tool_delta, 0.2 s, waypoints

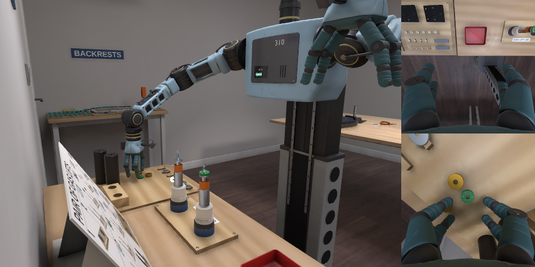R -272 383 1047, 0 100 0, -6 0 -100, 51, tips 19 -33 131, 19 34 131, -19 34 131, -19 -33 131. L 242 3 448, 0 100 0, -51 0 86, 112, tips 19 66 131, 19 -66 131, -19 -66 131, -19 66 131. Base. Camera 416, 0 21 98, 100 0 0

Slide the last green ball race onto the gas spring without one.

R500499509500500500490t500505500i500495500m500495500r500505500 L500500500500500500500 B500500500
